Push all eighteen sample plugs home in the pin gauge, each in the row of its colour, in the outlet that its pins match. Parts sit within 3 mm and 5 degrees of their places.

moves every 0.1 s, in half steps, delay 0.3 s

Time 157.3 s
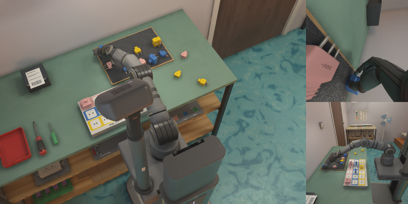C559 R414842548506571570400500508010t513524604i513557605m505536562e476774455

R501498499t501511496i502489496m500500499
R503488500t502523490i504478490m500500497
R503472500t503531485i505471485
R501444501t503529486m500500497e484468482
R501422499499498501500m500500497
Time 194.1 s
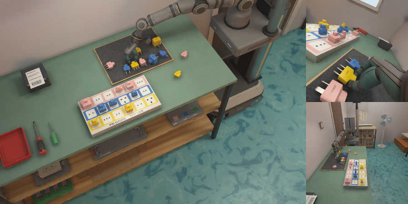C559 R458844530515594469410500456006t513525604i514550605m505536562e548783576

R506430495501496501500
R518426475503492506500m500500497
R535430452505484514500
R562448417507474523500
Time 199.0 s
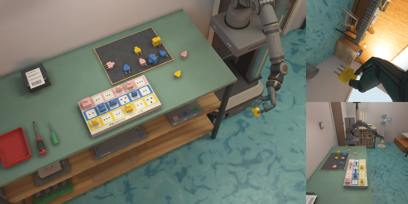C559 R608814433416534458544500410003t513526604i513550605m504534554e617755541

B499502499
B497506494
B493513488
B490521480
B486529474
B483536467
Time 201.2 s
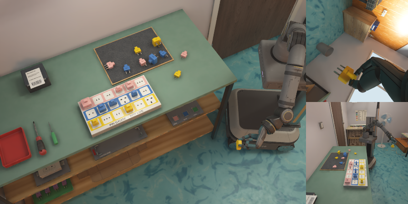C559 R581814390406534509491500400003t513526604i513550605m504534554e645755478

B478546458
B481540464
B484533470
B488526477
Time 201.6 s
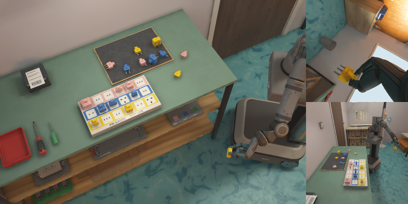C559 R570814382409534522476500403003t513526604i513550605m504534554e646755459

B491518484
B495510491
B499505495
B502507492
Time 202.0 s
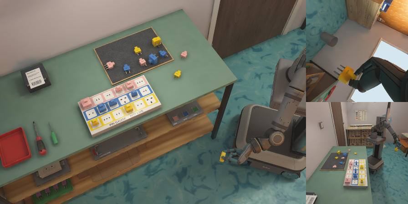C559 R562814378411534530468500405003t513526604i513550605m504534554e645755448

B505515485
B508525475
B511534466
B514542457
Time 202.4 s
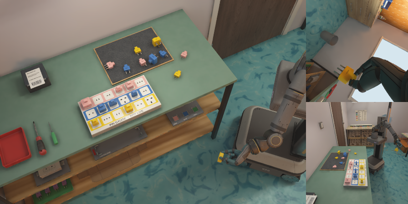C559 R560814378412534532466500406003t513526604i513550605m504534554e644755445

B517549450
B520556443
B522561438
B524566433
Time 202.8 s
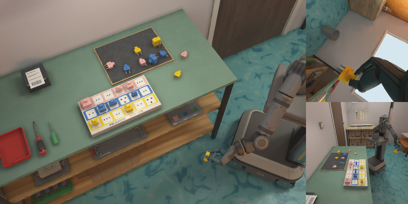C559 R543814379415534540458500409003t513526604i513550605m504534554e633755440

B525569429
B526571427
B526571426
B526571427
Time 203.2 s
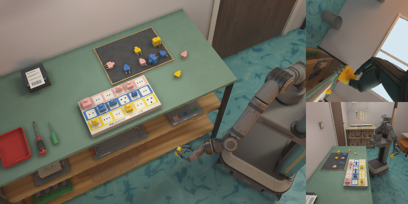C559 R511814387423534554443500418003t513526604i513550605m504534554e610755431

B526570429
B525567432
B523563436
B520558441
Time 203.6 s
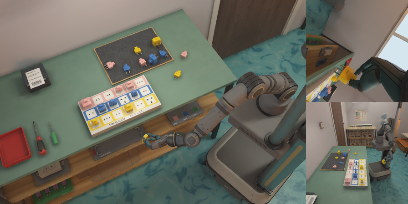C559 R475814403435534568428500431003t513526604i513550605m504534554e581755427

B518552447
B515544454
B512536462
B509528471
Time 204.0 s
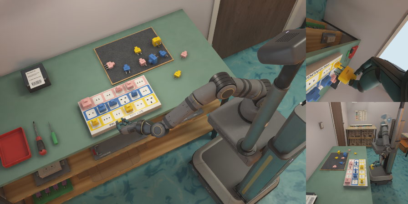C559 R444814425450534580415500447003t513526604i513550605m504534554e549755428

B506520481
B503510490
hold
hold
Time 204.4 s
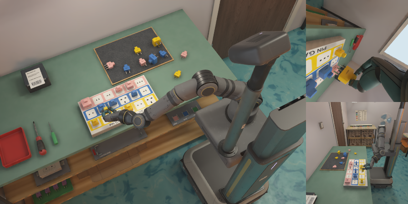C559 R431814438457534584411500455003t513526604i513550605m504534554e539755431

hold
hold
R501510499
R503524494500498500500
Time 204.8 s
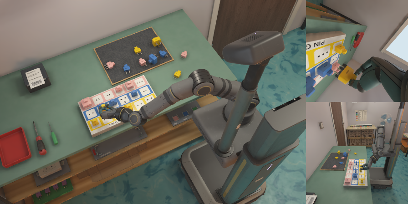C559 R429814441459534585410500456003t513526604i513550605m504534554e537755431

R503538489
R502548487501496501500
R502548490
R502546493
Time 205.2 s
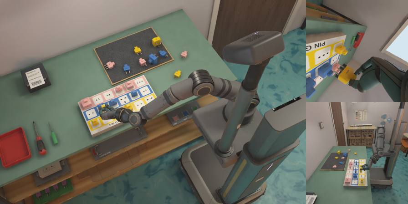C559 R429816440458534584410500456003t513526604i513550605m504534554e536756431

R502536496
R501526499
R501516501
hold
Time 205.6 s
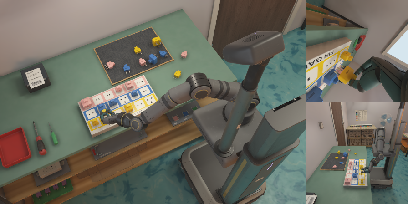C559 R429823438457533584411500455003t513526604i513550605m504534554e534759430

hold
hold
hold
R503500503
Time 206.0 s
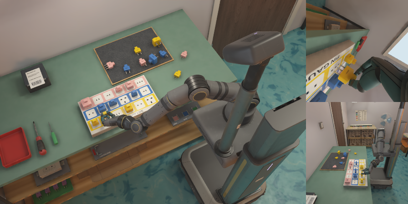C559 R429827438457533584411500454003t513526604i513550605m504534554e533762429

R503502503497498500500
R501504504
R501508504
R503508503
R503510503
R501510501
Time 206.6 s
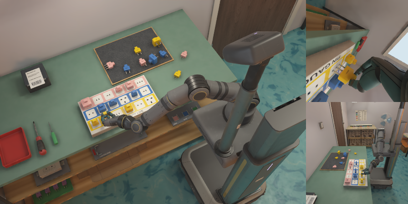C559 R429827438456534583411500454003t513526604i513550605m504534554e533761430

R501510501
hold
R501504501
hold
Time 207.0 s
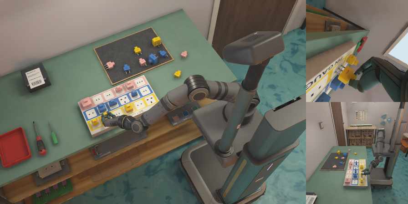C559 R429829438456534583411500454003t513526604i513550605m504534554e532762430

hold
R500510503
R501516504
R501524504
R503526503
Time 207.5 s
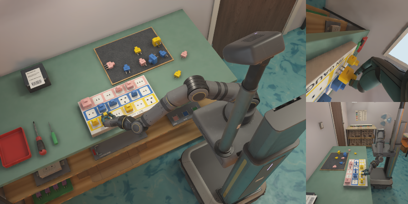C559 R429830438456534583411499454003t513526604i513550605m504534554e532763429

R503526503
R503530503
R504530504
hold
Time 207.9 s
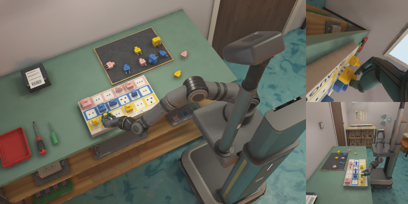C559 R429832438456534583411499454003t512527604i513550605m504534554e531764429

R501514504
R501504504
R498498504
R498492504
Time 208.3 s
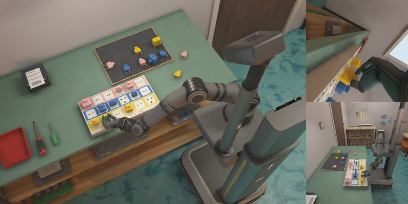C559 R429834438456533583411498454003t510527603i513551605m504534554e531766429

hold
R498494504
hold
hold
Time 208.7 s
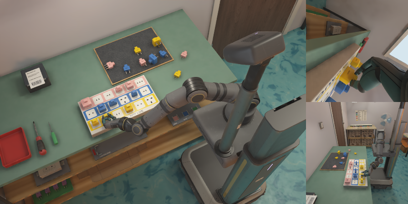C559 R429833438456534583411499454003t512527604i513551605m504534554e531765429

Rt504524490i504476489
R500498503t501509497i501492497
Rt500499500i500501500
R500494503t500499500
R500486503t500499500i500502500
R501472504t500498500i500502500
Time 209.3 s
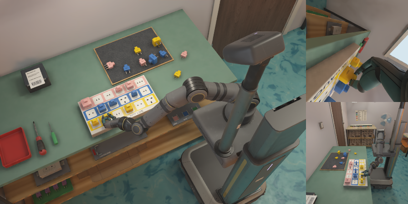C559 R429833438456534583411500454004t513526604i514551606m504534554e531765429

R504452504499502499500t500495500i500506500m500500501
R508436509494502497500t500494500i499506500m501501503
R528440525481504493500t500496500m501502506
R551458548462506488500m501502506
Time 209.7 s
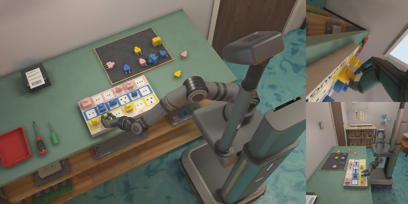C559 R429831438456534583411500454007t513524604i514554606m504534554e532764429

R583484576439512483500
R607502597420518478500
R623508612406522477500m500501501
R627504617400526480500m500501501
